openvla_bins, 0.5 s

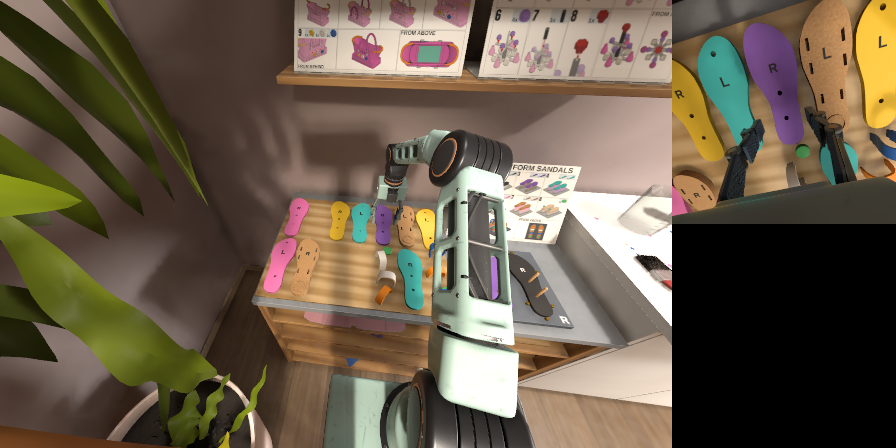R 193 -20 905, 0 69 72, 99 8 -7, 73. Base. Camera 714, 0 -70 -72

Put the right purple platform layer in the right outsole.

129 153 152 126 129 129 135 128 128 128
